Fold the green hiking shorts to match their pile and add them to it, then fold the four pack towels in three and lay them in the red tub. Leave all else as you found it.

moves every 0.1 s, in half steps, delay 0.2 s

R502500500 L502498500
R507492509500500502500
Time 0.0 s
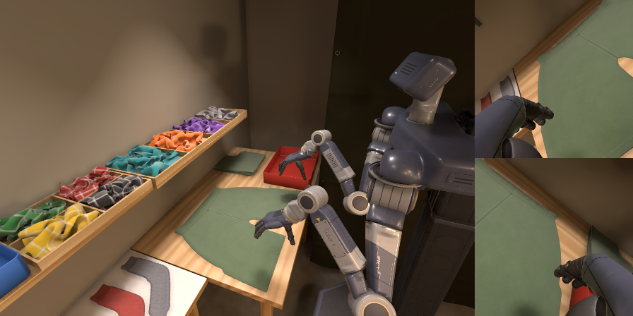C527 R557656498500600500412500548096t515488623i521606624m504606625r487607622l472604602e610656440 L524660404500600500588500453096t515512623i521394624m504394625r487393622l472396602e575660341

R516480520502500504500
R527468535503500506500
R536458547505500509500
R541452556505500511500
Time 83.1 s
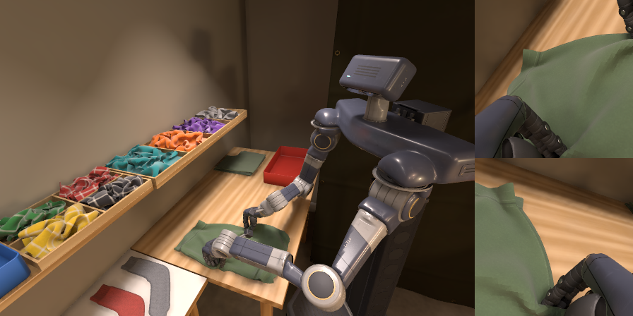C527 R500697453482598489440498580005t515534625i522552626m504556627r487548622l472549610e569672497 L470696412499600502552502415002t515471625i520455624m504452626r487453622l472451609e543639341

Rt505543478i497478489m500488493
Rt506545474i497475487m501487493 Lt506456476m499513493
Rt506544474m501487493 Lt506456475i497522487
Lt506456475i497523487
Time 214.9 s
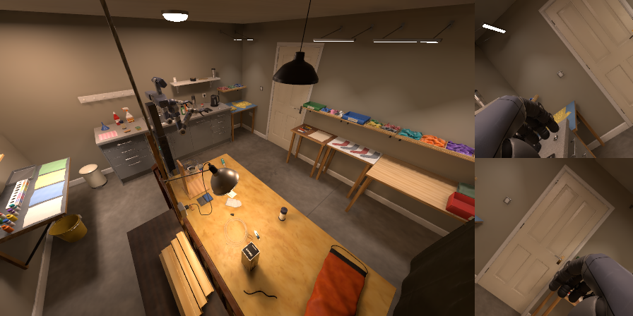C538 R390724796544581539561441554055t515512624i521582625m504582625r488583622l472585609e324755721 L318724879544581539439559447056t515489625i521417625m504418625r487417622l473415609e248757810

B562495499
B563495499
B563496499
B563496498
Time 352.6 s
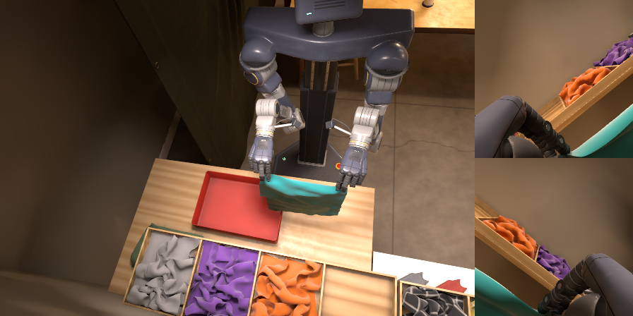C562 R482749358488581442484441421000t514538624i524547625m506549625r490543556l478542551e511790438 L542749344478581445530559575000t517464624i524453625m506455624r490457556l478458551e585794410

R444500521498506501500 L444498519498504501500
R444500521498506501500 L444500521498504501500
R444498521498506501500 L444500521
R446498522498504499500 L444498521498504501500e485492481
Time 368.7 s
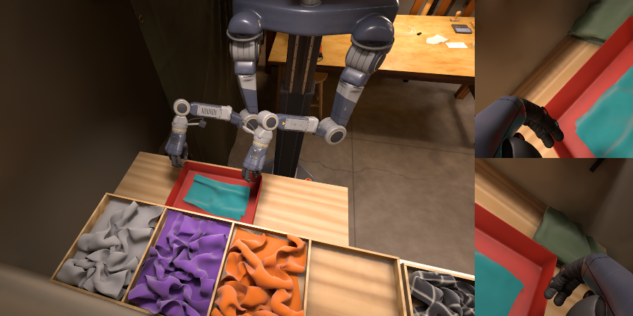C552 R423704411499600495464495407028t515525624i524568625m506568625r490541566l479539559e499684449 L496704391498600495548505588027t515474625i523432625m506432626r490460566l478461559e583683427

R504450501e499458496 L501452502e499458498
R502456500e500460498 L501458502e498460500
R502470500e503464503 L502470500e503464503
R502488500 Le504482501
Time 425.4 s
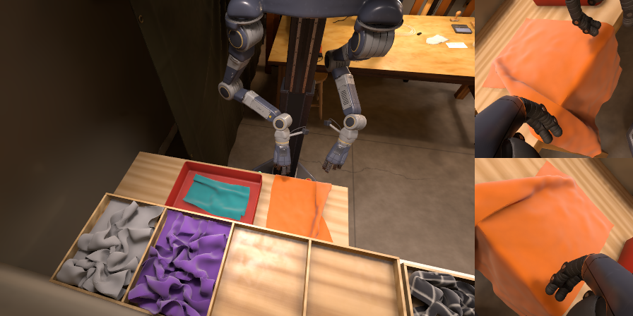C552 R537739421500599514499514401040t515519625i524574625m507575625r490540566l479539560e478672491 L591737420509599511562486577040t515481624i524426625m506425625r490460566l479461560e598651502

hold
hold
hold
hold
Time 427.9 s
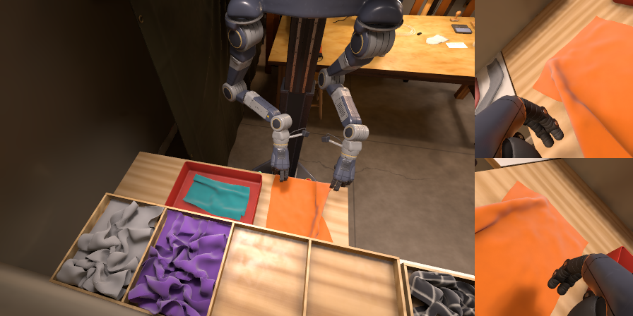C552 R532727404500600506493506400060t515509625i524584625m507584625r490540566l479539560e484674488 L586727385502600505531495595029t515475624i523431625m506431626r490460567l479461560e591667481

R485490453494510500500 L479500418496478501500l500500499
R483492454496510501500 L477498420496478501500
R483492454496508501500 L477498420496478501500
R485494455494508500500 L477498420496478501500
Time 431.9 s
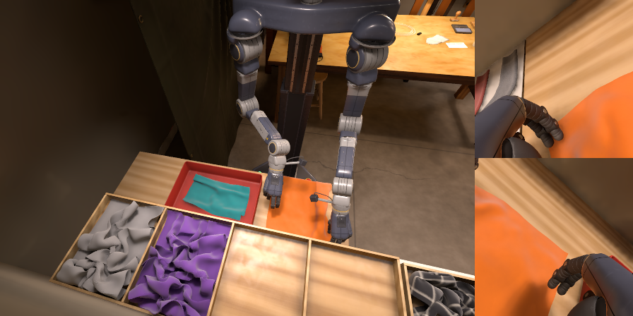C552 R523736378499600498478498402060t515509625i524584625m507585625r490540566l479539560e497689477 L576747337500600497508503600030t516476624i523431625m506431626r490460567l478461559e605688437

L511504488500514500500
L513504491500514500500
L513504491498514500500
L511504490498512500500t498500500
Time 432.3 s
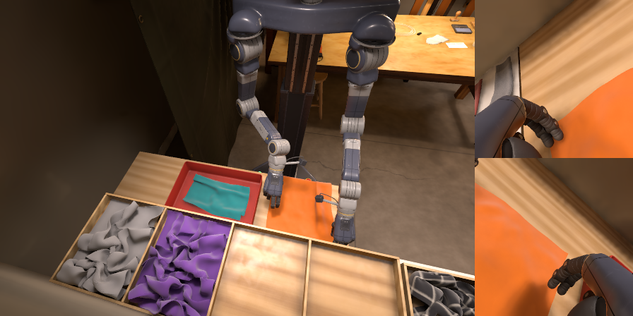C552 R523736378499600498478498402060t515509625i524584625m507585625r490540566l479539560e497689477 L578747334499600498519502598029t516475624i523431625m506431626r490460567l478461559e607687435

L511504490500512500500
L508504494500510500500
L507504496500508500500
Lt498500500
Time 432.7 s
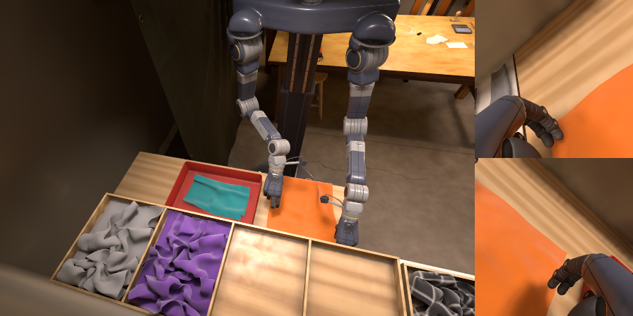C552 R523736378499600498478498402060t515509625i524584625m507585625r490540566l479539560e497689477 L580747331499600498527502596029t516475624i523431625m506431626r490460567l478461559e608687432

hold
hold
hold
hold
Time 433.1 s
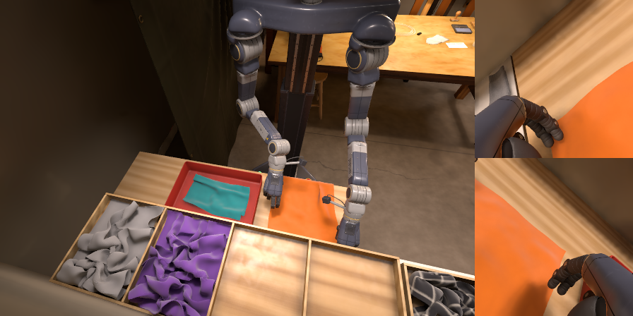C552 R523736378499600498478498402060t515509625i524584625m507585625r490540566l479539560e497689477 L581747331499600498529502596029t515475624i523431625m506431626r490460567l478461559e609686431

hold
hold
Lt498501500
hold
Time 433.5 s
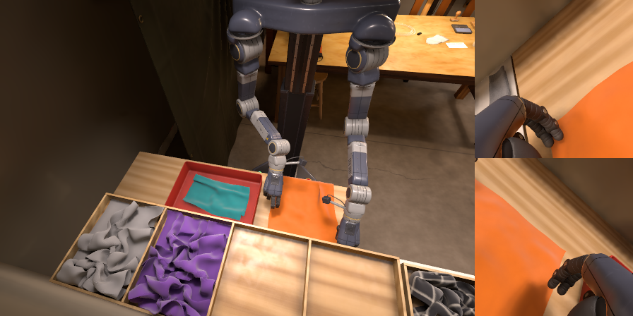C552 R523736378499600498478498402060t515509625i524584625m507585625r490540566l479539560e497689477 L581747331499600498529502596029t515475624i523431625m506431626r490460567l478461559e609686431

hold
Lt497501500
hold
hold
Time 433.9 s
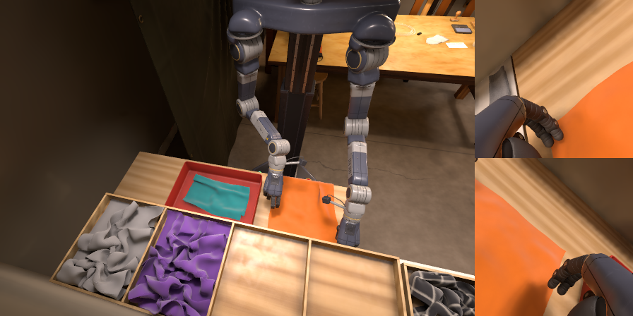C552 R523736378499600498478498402060t515509625i524584625m507585625r490540566l479539560e497689477 L581747331499600498529502596029t515475624i523431625m506431626r490460567l478461559e609686431

hold
R500500500 L501494504
R500502500 L502480509498498500500t499501501
R500502500 L503466513498496500500t501500500
R498502501 L503460519500494500500
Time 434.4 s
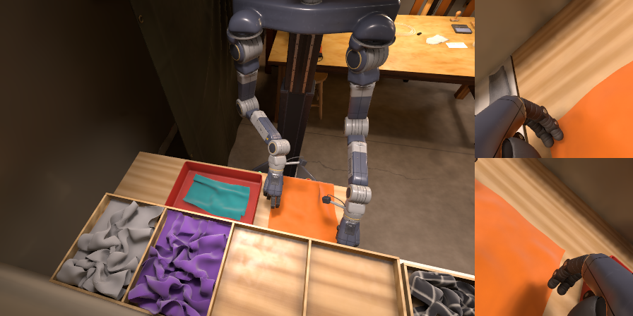C552 R523736378499600498478498402060t515509625i524584625m507585625r490540566l479539560e497689477 L581746331499600498528502596030t513476624i523431625m506431626r490460567l478461559e608687433

L502472515t502499500
hold
Lt501500500
hold
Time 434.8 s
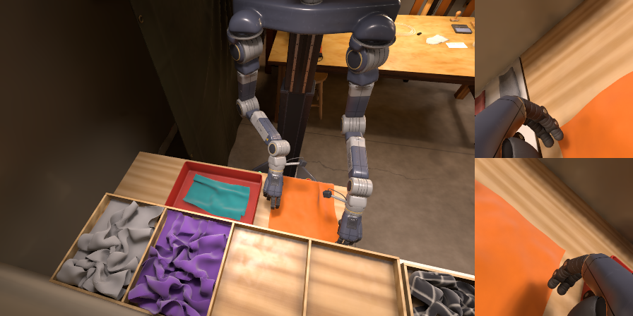C552 R523737378499600498478498402060t515509625i524584625m507585625r490540566l479539560e497689477 L581740334499600497525503597029t514476624i523431625m506431626r490460567l478461559e607687436

hold
hold
L497496503
hold
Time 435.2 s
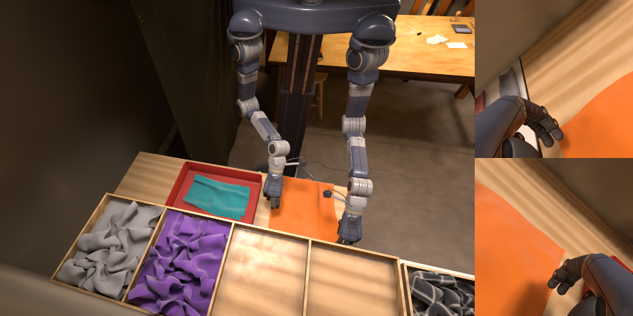C552 R523737378499600498478498402060t515509625i524584625m507585625r490540566l479539560e497689477 L581740334499600498525502597029t515476624i523431625m506431626r490460567l478461559e607687436

hold
hold
R500502502 L500490525500496500500t500508500i500491500m500491500
R500504502 L502480548500490500500t500515500i500485500m500485500
R498504501 L504480559500490500500
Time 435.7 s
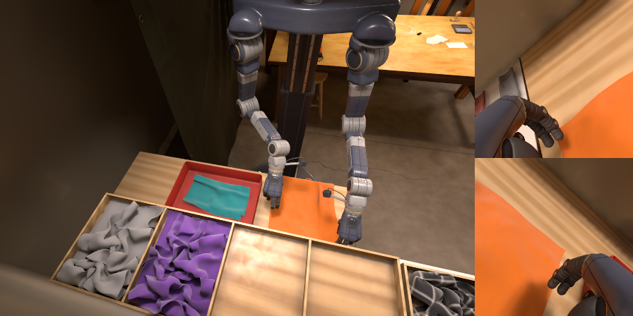C552 R523737378499600498478498402060t515509625i524584625m507585625r490540566l479539560e497689477 L581740335500600498525503597030t515476624i524431625m506430626r490460567l478461559e606688438

R498504500 L504488559500490500500
R499504498 L502496558500492500500
R499506498 L504500559500492500500
L505506555500494498500
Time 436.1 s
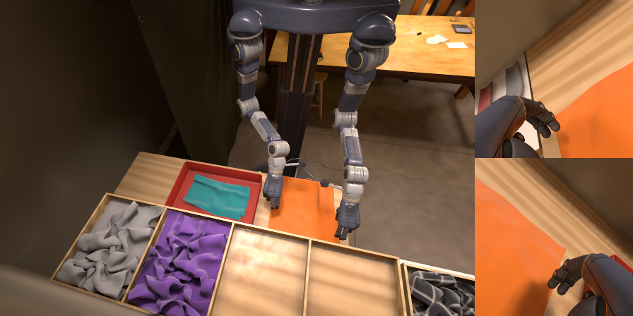C552 R523738377499600498478498402060t515509625i524584625m507585625r490540566l479539560e497689476 L582737347499600497517503598059t515490624i524416625m506416626r490460567l478461559e599688452

R498502500 L502508550500494498500
R498502500 L502508540
R500502500 L501508529500498500500e477492525
L500506515
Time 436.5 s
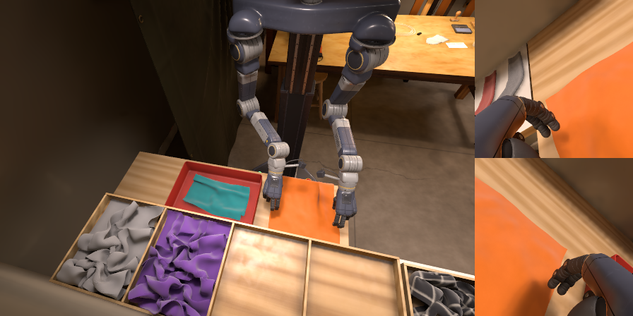C552 R523739377499600498478498402060t515509625i524584625m507585625r490540566l479539560e497689476 L582738359500600497513503599059t515491624i524416625m506416626r490460567l478461559e592686464

hold
R500500502
hold
R501502502 L499502504
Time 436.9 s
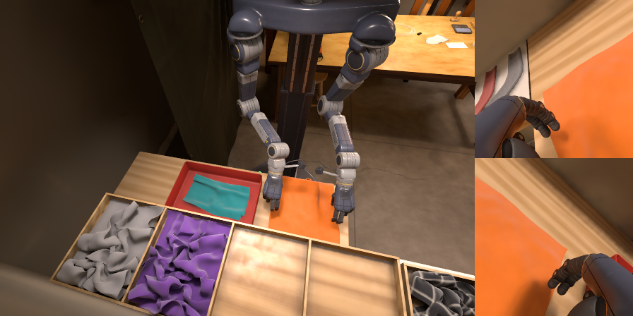C552 R523740376499600498478498402060t515509625i524584625m507585625r490540566l479539560e497689476 L583739361500600497512503599059t515491624i524416625m506416626r490460567l478461559e590686466

R506516501 L502516509500498500500
R508530500 L503532513500496500500
R506536500 L502540509
R504536501 L501538504
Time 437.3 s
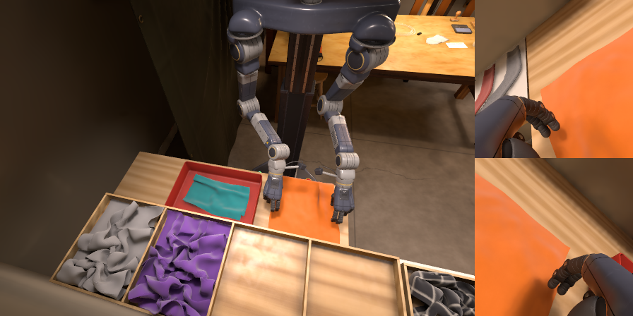C552 R523743376499600498478498402060t515509625i524584625m507585625r490540566l479539560e498689476 L583743362500600497511503599059t515491624i524416625m506416626r490460567l478461559e589685467

R502522500 L501522502
hold
hold
hold
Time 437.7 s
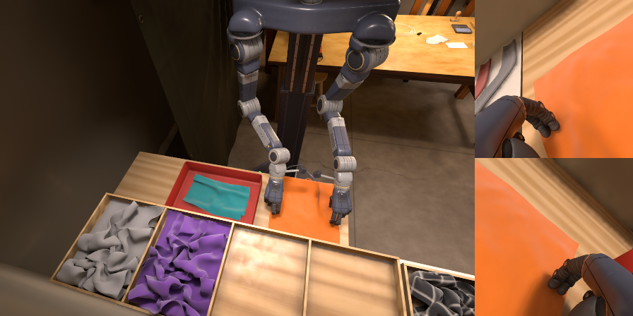C552 R524747376499600498478498402060t514509624i524584625m507585625r490540566l479539560e498689475 L583747363500600497510503599059t515491624i524416625m506416626r490460567l478461559e590685466

hold
R499506506t501506500i500495500m500496500 L501506504t500495500i500505500m500504500
R500506508m500495500 L500506506t500494500m500505500
R499506510i500495500m500495500 L502504509i500505500m500505500
R500506508t501505500i500495500m500495500 L502504509t500495500i500505500m500505500
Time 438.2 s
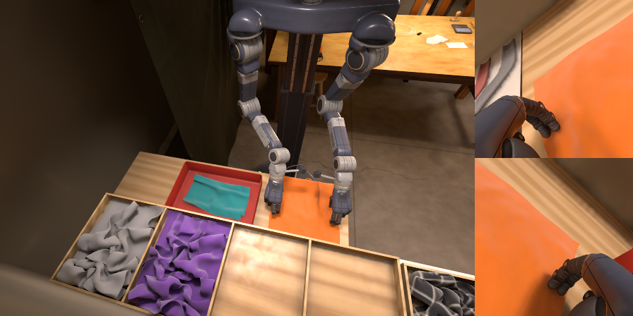C552 R524748377500600498478498402055t514511624i524580625m507582625r490540566l479539560e498689475 L583747363500600498510502599054t515489624i524420625m506419626r490460567l478461559e589685467

R500506508t501504500i500495500m500495500 L500506506t500496500i500505500m500506500
R500506508t501504500i500495500m500495500 L500506506t499496500i500505500m500506500
R500506508t501504500i500495500m500495500 L500504508i500504500m500506499
R500506508t501504500i500496500m500495500 L500504508t499496500i500504500m500506499
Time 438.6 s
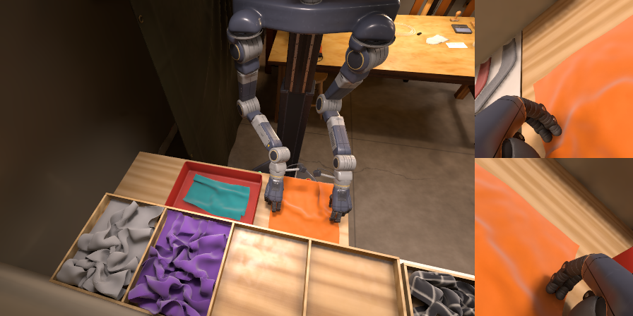C552 R525748378500600498478498402045t514515624i524574625m507576625r490540566l479539560e497689476 L583747364500600498510502599044t516484624i523426625m506425626r490460567l478461559e589685468

R499506510t501504500i500496500m500495500 L500504506t500496500i500504500m500505500
R499506510t501504500i500496500m500495500 L502504509t500496500i500504500m500504500
R500506508t501504500i500496500m500495500 L502504509i500504500m500504500
R500506508i500496500m500495500 L500504508t500497500i500504500m500505500
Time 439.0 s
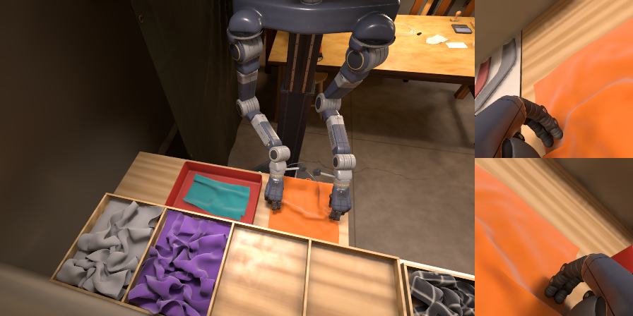C552 R525748379500600498478498402034t514520624i524569625m507569625r490540566l479539560e497689477 L583747366500600497510503599033t515479624i523431625m506432625r490460567l478461559e588684469

R499506510t501504500i500496500m500495500 L500504506t500497500i500504500m500504500
R501504511i500496500m500495500 L500504506t500497501i500504500m500504500
R502504509t500503501i500496500m500495500 L500504508i500504500m500505500
R500504508t500502501i500496500m500495500 L502504509t500497500i500504500
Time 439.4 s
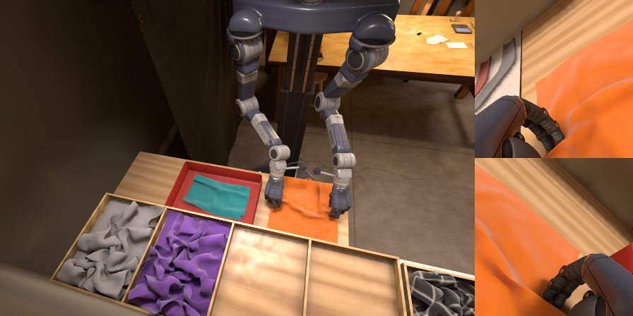C552 R525748380499600498478498402024t515525624i524564625m507563625r490540566l479539560e496689478 L583747367500600497510503599024t515475624i524436625m506437625r490460567l478461559e587684470

R499504510t500503501i500496500m500495500 L502506509t500496500i500505500m500505500
R501506511t500504500i500495500m500495500 L500504508t500496500i500505500m500505500
Rt500504500i500495500m500495500 L500504508i500505500m500505500
R500506508t501504500i500495500m500495500 L502504509t500497501i500505500m500505500
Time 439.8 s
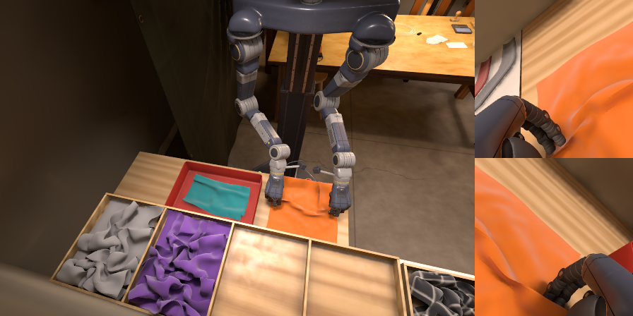C552 R526748382500600498478498402013t514530624i524559625m507557625r490540566l479539560e495689478 L583747368500600497510503599013t515470624i524441625m506443625r490460567l478461559e587683471

R499506510i500495500m500495500 L502504509t500497501i500505500m500505500
R499506510t501504500i500495500m500495500 L500504508t500496501i500506500m500506500
R498506508500500500500t500504501i500495500m500495500 Lt500494500i500506500m500506500
R499506506t500505500i500494499m500499500 Lt500493499i500507498m500506499
